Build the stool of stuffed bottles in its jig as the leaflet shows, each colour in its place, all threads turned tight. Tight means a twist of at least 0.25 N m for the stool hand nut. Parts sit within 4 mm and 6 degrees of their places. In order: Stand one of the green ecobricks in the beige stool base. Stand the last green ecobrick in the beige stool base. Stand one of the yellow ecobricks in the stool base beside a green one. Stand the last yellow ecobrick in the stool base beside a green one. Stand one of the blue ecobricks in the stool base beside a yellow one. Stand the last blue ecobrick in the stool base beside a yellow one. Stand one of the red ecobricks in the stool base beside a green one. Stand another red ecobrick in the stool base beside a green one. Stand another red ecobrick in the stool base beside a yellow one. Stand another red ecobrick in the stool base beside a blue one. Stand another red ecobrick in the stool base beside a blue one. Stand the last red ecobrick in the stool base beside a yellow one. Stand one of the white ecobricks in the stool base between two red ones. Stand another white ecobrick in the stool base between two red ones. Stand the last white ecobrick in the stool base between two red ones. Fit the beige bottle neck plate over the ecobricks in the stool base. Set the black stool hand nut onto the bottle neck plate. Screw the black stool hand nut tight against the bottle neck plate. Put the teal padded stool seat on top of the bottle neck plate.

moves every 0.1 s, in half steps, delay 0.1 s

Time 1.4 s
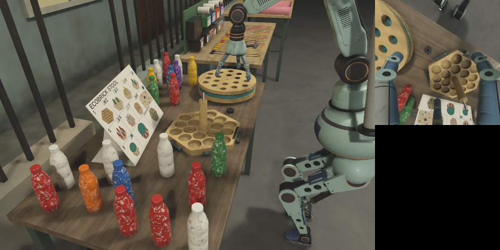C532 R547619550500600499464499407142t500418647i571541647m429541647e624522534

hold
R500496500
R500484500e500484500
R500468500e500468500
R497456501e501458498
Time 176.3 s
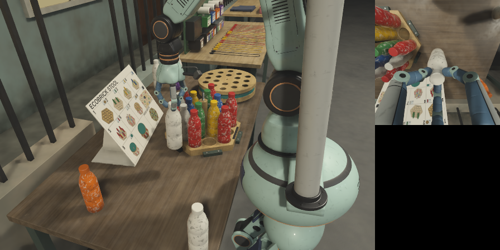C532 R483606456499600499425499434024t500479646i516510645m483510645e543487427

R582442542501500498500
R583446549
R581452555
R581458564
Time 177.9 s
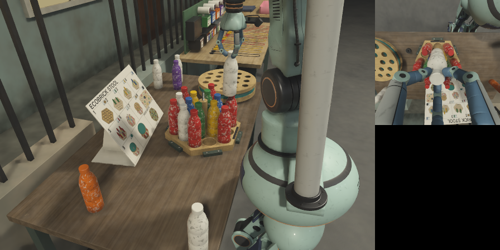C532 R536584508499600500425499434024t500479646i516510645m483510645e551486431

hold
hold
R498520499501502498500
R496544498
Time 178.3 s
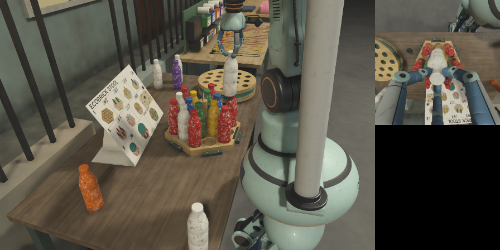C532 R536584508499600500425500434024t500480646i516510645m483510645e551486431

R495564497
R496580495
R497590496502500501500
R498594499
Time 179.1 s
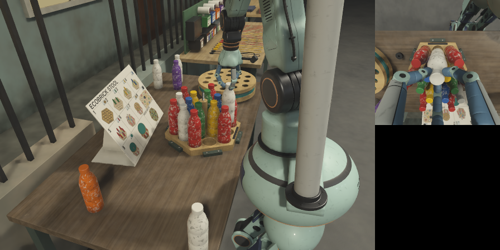C532 R535618508500600501424500435024t500479646i516510645m483510645e545492450

R500550500
R500540500
R500532500
R501524498
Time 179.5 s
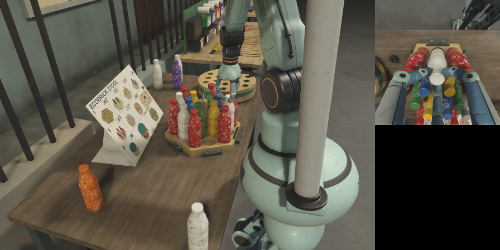C532 R535631508500600501424501435024t500480646i516510645m482510645e543496460

R499512497500498500500
hold
R500500500
hold
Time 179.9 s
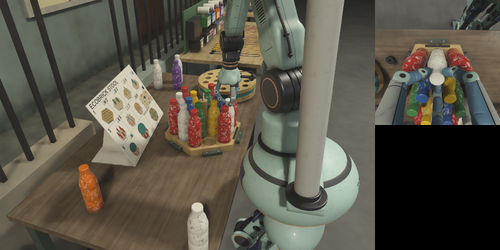C532 R535634508500600501425501434023t500479646i516510645m482510645e542498462

Rt500511495i487492493m513492493
Rt500504498i495497498m505497498
Rt500499500i501500500m499500500
Rt500497500i503502500m497501500
Rt500497500m497502500
hold
Rm499501500
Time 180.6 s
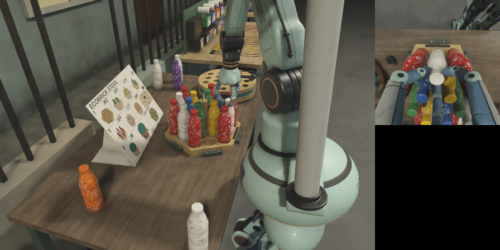C532 R535634508500600501425501434031t500476646i519511645m479512645e542498462

Rt500499500i503501500
Rt500498501i503502501m499501501
Ri503502501
Ri502501501m498501501
Rt500499500
Rm499501500
Ri501500500
hold
R500496500t500494500i506503500m495503500
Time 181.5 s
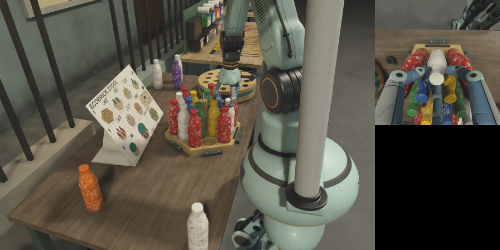C532 R535634508500600501425501434037t500473646i523513646m477513646e542498462

R500480500
R500464500i505503500
R500452500
R500448500
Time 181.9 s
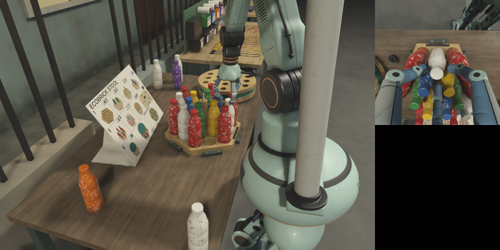C532 R535628508500600501425501434048t500467646i528516646m472516646e543496459

R500458500
R499472502
R501486503
hold
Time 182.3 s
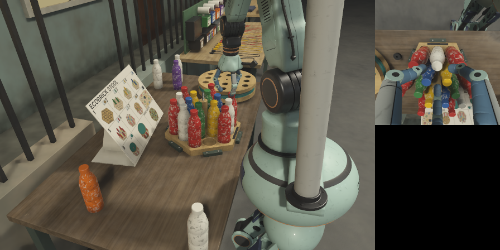C532 R535620508500600501425501434049t500467646i529516646m472516646e545493452

R500500500
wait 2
B500498500
B500495500
B500492500
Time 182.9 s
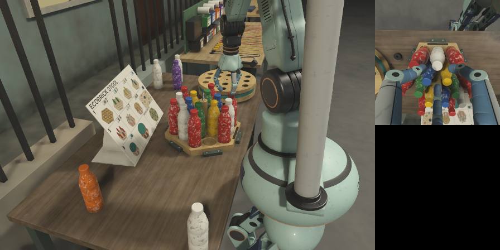C532 R535620508500600501425501434049t500467646i529516646m472516646e545492452

B500489500
B500486500
B500482500
B500479500
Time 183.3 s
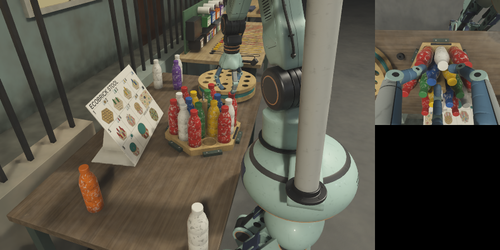C532 R536620512500600501425501434049t500467646i529516646m472516646e547492456

B500476501
B500474501
B500472500
B501470500
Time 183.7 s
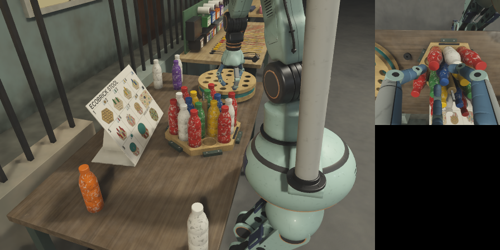C532 R540620522500600501425501434049t500467646i529516646m472516646e550492466

B501468500
B500466500
B500464501
B500463501
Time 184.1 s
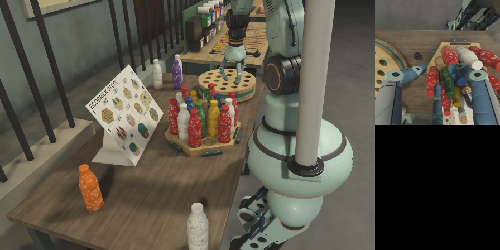C532 R544620535500600501425501434049t500467646i529516646m472516646e554492479

B500463500
B500462500
B500461501
B500461501
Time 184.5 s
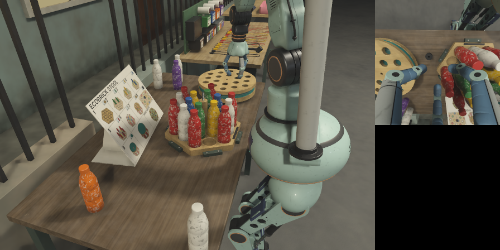C532 R549620551500600501425501434049t500467646i529516646m472516646e560492495

B501461500
B501462500
B500464500
B500464500
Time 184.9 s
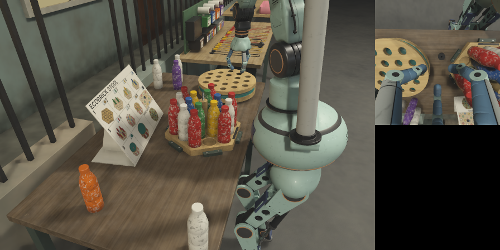C532 R555620567500600501425501434049t500467646i529516646m472516646e565492511

B500465501
B500467501
B500468500
B500471500
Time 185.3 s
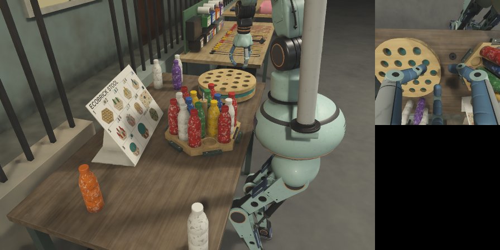C532 R559620582500600501425501434049t500467646i529516646m472516646e570492525

B500473500
B500475500
B500478500
B500482501
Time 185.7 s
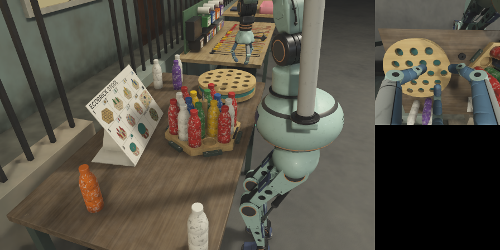C532 R563620593500600501425501434049t500467646i529516646m472516646e574492537

B501485501
B501487500
B500490500
B500494500
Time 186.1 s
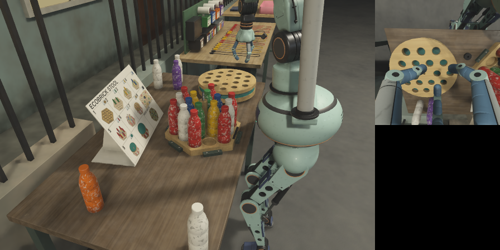C532 R565620600500600501425501434049t500467646i529516646m472516646e576492544

B500497500
hold
hold
hold
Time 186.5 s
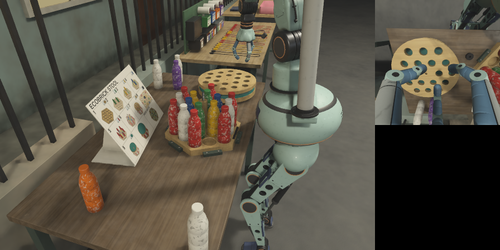C532 R566620602500600501425501434049t500467646i529516646m472516646e576492546

R484500480
R466498459
R448496436
R436496420
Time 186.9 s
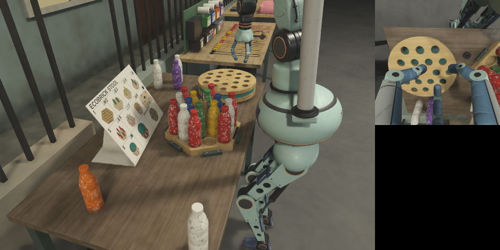C532 R562620597500600501425501434049t500467646i529516646m472516646e576492543

R432496415
R430496415
R430496415
R430496415
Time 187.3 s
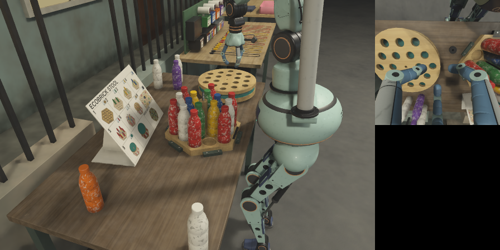C532 R548619579501600502425502434049t500467646i529516646m472516646e574489532

R433496414
R435498410
R439498408
R442498405
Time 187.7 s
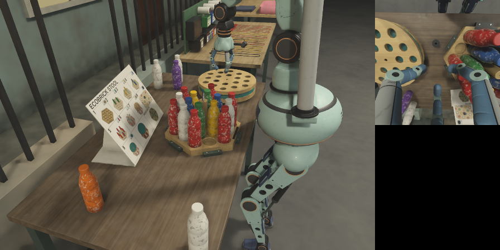C532 R534618560501600502425502434049t500467646i529516646m472516646e574488525

R446498403
R451500401
R458502398
R461502395
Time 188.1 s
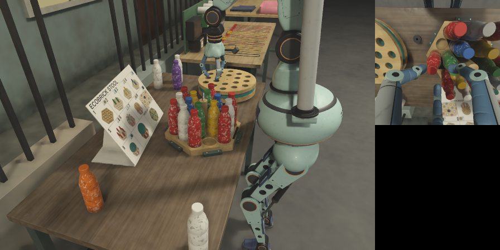C532 R522618539501600502425502434049t500467646i529516646m472516646e572488521

R466502395
R473504394
R477504392496500503500
R480504389
